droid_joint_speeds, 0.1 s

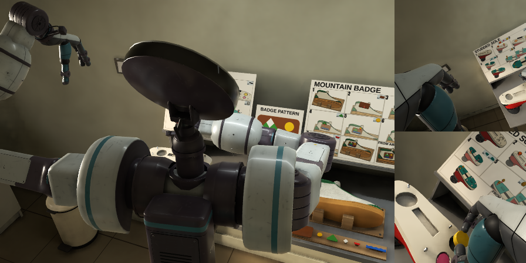R joints 75 14 -82 102 31 -87 74, 628 182 218, 1 0 -100, 99 17 1, 14, tips 25 34 133, 26 81 135, 9 56 79. L joints -3 90 57 114 93 -97 24, 454 521 681, 0 0 -100, -100 0 0, 119, tips 21 14 152, 30 -130 154, 6 -130 154. Torso joints 558. Base. Camera -634 -244 1216, 79 26 -56, 24 -97 -10

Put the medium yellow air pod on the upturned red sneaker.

[-0.02, 0.00, -0.01, 0.00, -0.02, 0.01, 0.01, 1.00, 0.000, 0.000, 0.000, 0.000, 0.000, 0.000, 0.000, 0.000, 0.000, 0.00, 0.00, 0.00, 0.00, 0.00, 0.00, 0.00, 0.00, 0.000, 0.000, 0.000, 0.000, 0.000, 0.000, 0.000, 0.000, 0.000, 0.000, 0.000, 0.000, 0.00]
